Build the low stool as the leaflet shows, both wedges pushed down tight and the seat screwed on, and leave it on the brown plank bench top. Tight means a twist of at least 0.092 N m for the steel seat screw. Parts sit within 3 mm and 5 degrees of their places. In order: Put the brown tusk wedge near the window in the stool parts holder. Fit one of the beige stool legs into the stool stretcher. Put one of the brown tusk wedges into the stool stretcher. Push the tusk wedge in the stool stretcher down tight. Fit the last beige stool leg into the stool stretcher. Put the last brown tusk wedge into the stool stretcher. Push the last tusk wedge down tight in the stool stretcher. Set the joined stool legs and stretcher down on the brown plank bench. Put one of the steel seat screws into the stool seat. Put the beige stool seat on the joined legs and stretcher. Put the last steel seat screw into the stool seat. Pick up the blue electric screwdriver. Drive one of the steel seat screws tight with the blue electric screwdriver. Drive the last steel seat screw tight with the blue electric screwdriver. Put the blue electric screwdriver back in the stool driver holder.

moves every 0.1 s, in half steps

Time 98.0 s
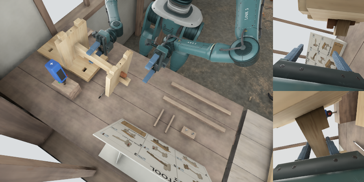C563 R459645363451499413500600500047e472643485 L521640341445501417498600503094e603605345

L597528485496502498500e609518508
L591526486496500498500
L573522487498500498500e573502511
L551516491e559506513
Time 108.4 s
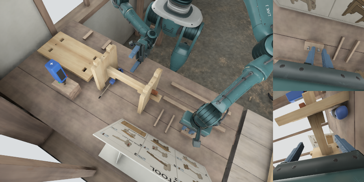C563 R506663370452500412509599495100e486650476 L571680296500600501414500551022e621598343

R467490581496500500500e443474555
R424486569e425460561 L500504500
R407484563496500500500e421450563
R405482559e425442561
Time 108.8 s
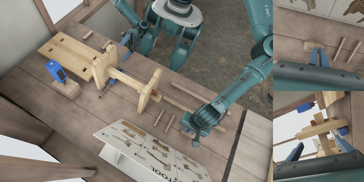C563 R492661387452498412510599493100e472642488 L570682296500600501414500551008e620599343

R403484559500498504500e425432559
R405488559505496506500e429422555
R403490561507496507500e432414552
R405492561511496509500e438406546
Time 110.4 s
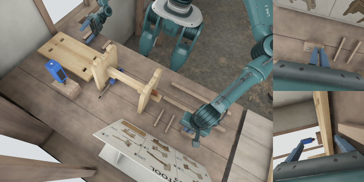C563 R438673420450514414507599512100e447605509 L570682296500600501414500551008e620599343

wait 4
R500500498
hold
hold
hold
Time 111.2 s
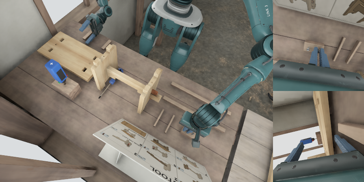C563 R438673420450514414506599512100e447605509 L570682296500600501414500551008e620599343

R493506485500502496500 L500478502
R485510469497504494500 L498454502e516472495
R476508458 L496436502
R474506456 L493430509
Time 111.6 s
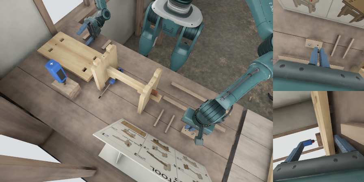C563 R434674413449514415509599511099e448608507 L570672296500600500414500551008e623595342

R472502456 L484420520
R476502462502500500460 L473408533
R486502477500500500460 L467402539
R491496489498500500460 L466400541e506458495
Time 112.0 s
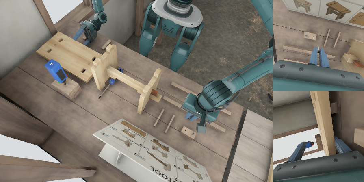C563 R431675407449515415509599512082e448611504 L565653303500600500414500551008e627587342

R500496498502500498460 L468400541e502456496
R500496500506500495460 L468398541502500502500e498460496
R502498500508500495460 L466400541e489462495
R502500502510500495460 L464400543e483460493
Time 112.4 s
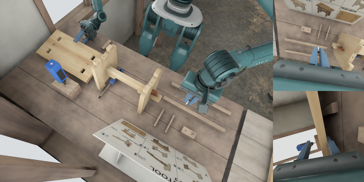C563 R431675407450520416512598516046e447609504 L558631311500600500414500551008e627579341

R502500502510500495460e496492502 L456404546e473462494
R500498500508500495460e490484499 L448412549e463464493
R500500500 L435430556e445468493
R500498500502500498500 L423454559
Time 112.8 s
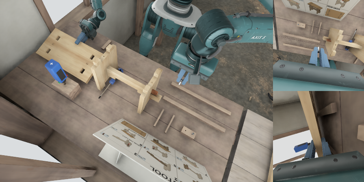C563 R431675407450525417514597521020e445607504 L546615322500600500414500551008e619571340

L413480558
L414500552
L430510543
L451510531
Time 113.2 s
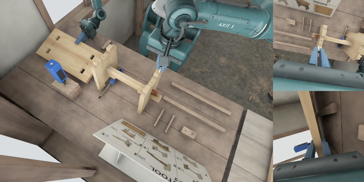C563 R431675407451526417515597521020e445607504 L531614331500600500414500551008e604570339

L473504516
L490502505
hold
hold
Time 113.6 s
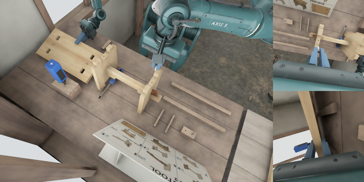C563 R431675407451526417515597521020e445607504 L527615333500600500414499551008e601570340

R498480500494500503500
R496460502490500505500
R494436501485500509500
R494424501483500514500
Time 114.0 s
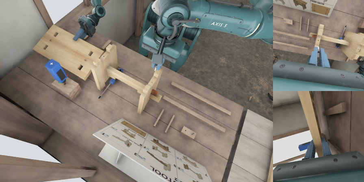C563 R430667408450521416512598517020e444603505 L527615333500600500414500551008e601571340

R496420500483500514500
R498420500483500514500
R504418496483500512500
R509414493483500512500
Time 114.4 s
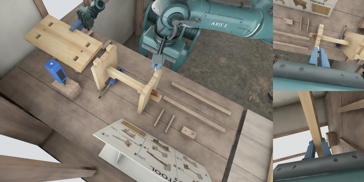C563 R430651408449510415506599508020e443596508 L527615333500600500414500551008e601571340

R515410489485500509500
R521408486487498509500
R530412481487498509500
R538418478487500509500
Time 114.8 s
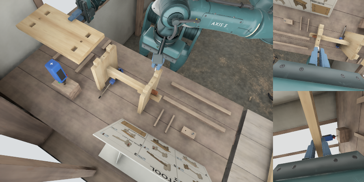C563 R435634405449502414501600502020e442588509 L527615333500600500414500551008e601571340

R553434469489500507500
R569450460491498507500
R584472450
R590490448492498503500e516604456
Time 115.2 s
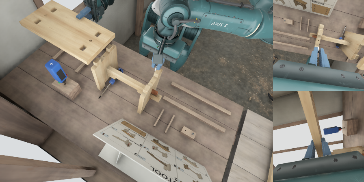C563 R449626396448499414498600499020e442597506 L527615333500600500414500551008e601570340

R595500445e525614443
R597502445e532610437
R595502445
R595502445
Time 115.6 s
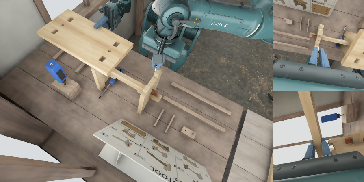C563 R467627386448498414499600499020e449620493 L527615333500600500414500551008e601570340

R594500447
R594502447
R594502447e565564424
R592502447e565552424
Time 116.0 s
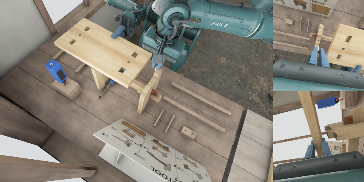C563 R488628374448498414498600498020e463638477 L527615333500600500414500551008e601570340

R588500450e564542430
R580502456e561532440
R567498464
R556498471
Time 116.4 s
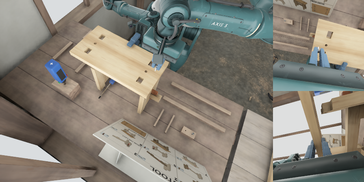C563 R504629365449498414499600498020e476645463 L527615333500600500414500551008e601570340

R544498476
R533498483496498502500
R515496491
R506496497
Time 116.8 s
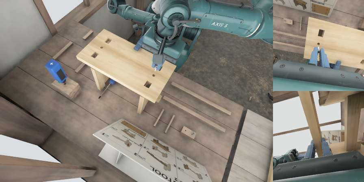C563 R510630362450498414499600499020e482647459 L527615333500600500414499551008e601570340

hold
R500494502494500503500
R500494502492500503500
R500494502492500505500
R500496500
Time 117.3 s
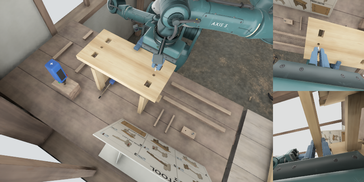C563 R510630362449497414498600497020e482647459 L527615333500600500414499551008e601570340

hold
R500496500
R502504502496500500500
R504512504498500498500
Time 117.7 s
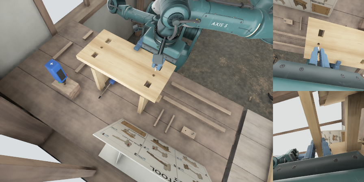C563 R509630362450497414498600497020e482647459 L527615333500600500414499551008e601570340

R502510504
hold
R500496500496500502500
hold
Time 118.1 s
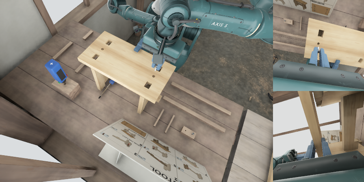C563 R510632362450499414500600499020e483647460 L527615333500600500414499551008e601570340

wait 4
R500492502
hold
hold
hold
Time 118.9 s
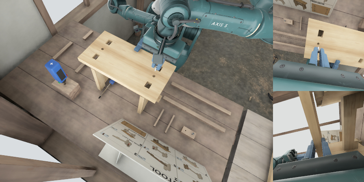C563 R510632362450499414500600499020e483647460 L527615333500600500414499551008e601570340

R500502500
R498506500
R500510500496502502500
R500508500
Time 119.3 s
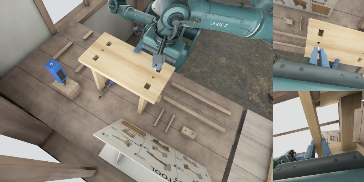C563 R510634362449499414501600498020e483648460 L527615333500600500414500551008e601570340

R500510502e496500498
R498514500e494498499
R500516500
R500514502
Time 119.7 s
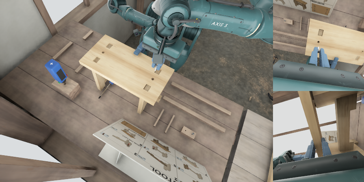C563 R510638362449499414501600499020e483648460 L527615333500600500414499551008e601570340

R500508500
R500500500
hold
hold
R500502500502500500520 L500524502498500498500
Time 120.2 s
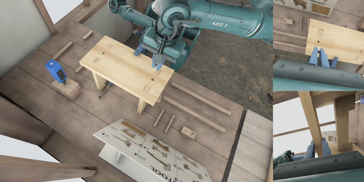C563 R510639362449499414501600498020e483648461 L527615333500600500414499551008e601570340

R502502504 L500548502
R512502521 L500560502
R520502542498500502540 L502558500498500500500e508518499
R503500560500504504500 L502548502e504516498
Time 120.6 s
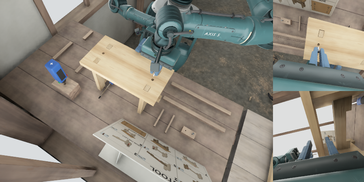C563 R512639367449500414501600499048e484649464 L527626334501600499414501551008e601575339

R474500571503508508500 L500534502e504514500
R436500568505510512500 L500528500
R411500562507512513500e435472558 L500528498
R399498557507514513500e431464557 L500528498
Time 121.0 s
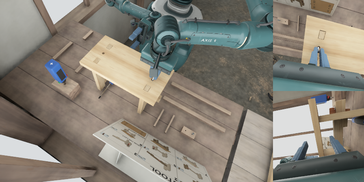C563 R501639381444499417494600503070e475645475 L528633334500600499414501551008e602578339

R397498558505514516500e433456558 L500526500500498500516
R399498557508512517500e431446563 L500516500
R403496555508506519500e431436561 L500500500500500500500
R419496542510496521500e433426556 L500476500
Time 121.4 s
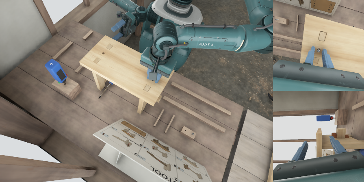C563 R482639391438497422484598509070e460634488 L528636334500600499413501550024e602580339

R438498526510484525500 L504454498
R455496510511478527500 L524448482
R464496497513476527500 L549460465
R465496489513476527500 L572482449
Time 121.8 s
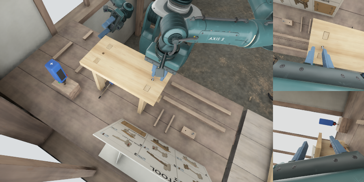C563 R469638395451492413462592513070e449618497 L532627330500600499414501550024e606576339

R465496485513476527500 L585504440500500500503
R466496485515476527500 L591520435e575506503
R466496485515476527500 L588524434502500500497e567504508
R465498485515476527500 L586530434
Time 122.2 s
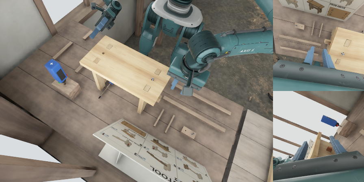C563 R463637393466492406445583513070e443606500 L548629319500600499414501550027e622577340

R465498485515476527500 L583536436
R462498483518478524500 L581544436
R462496481520478524500 L577550437
R466494475520478524500 L573558437
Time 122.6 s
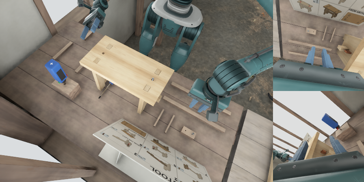C563 R454637388486500401427567510070e440596502 L567638304500600500414500550022e631580342

R467494469522478524500 L565564440
R468488459524478522500 L547578447e498524502
R471484450524478520500 L528592459e486526499
R473484444526480520500 L508600475
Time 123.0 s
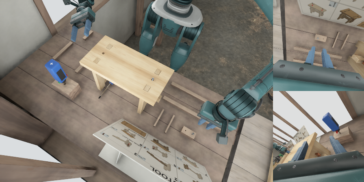C563 R448634380501515401415552507070e439592501 L578655293500600501414500550022e631586343

R473486444526482518500e487498465 L495596488500502500500
R480486456519488514500e484482461 L494566497
R485492473515494509500e485470465 L498534500
R490494481513496507500e485462467 L500518500
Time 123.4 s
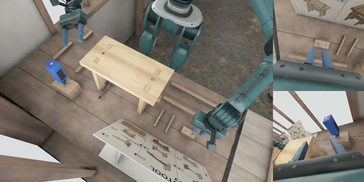C563 R444632371508530405409542505070e436589494 L577669292500600501414500551022e627592343

R488494481511496505500e487456467 L500514500
R488494479511496505500e487458469 L500516500
R486494479511496507500e491458465 L498516500
R486492477513498507500
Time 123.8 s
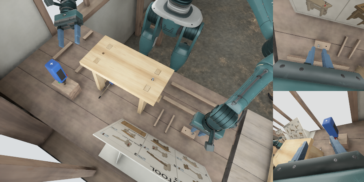C563 R442631367510537407408538506070e434581487 L578672292500600501414500551022e626593343

R485492473515498507500 L498502500
R481490470517500509500
R481490468519500508500
R474486460525502510500
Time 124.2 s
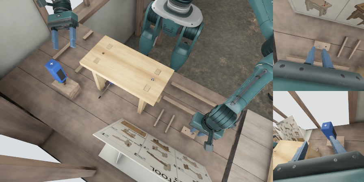C563 R438629360508549413405531509070e433566475 L577673292500600501414500551022e625593343

R470486453533504511500
R467480447535508511500
R467482449537514509500e534448413
R470482455535518505500e531474423
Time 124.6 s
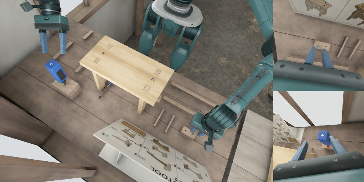C563 R432626351501566425404522518070e439552456 L577673292500600501414500551022e625593343

R470484459534520503500e528492429
R474484460532520503500e526502429 L500498500
R479488464532520503500e525514427
R488502479534520499500e524522436
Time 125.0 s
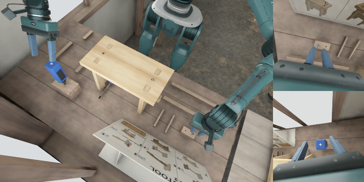C563 R426622342489584447408511538070e444552441 L577673292500600501414500551022e626593343

R497516494534520497500e521530444
R500528504532520495500e521532448
R501532508530520495500e522536452
R501528508524516496500e518532460
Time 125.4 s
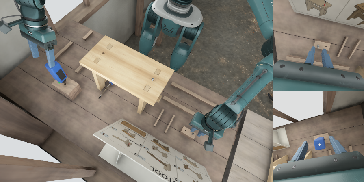C563 R426627342485594470415503553070e449558430 L577673292500600501414500551022e626593343

R501522506518512498500e516526472
R500512504510506499500e511512485
hold
hold
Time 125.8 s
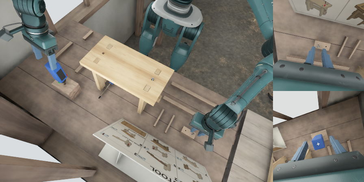C563 R426630342485597479418500557070e451562426 L577673292500600501414500551022e626593343

R500498498
hold
hold
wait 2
R500502500
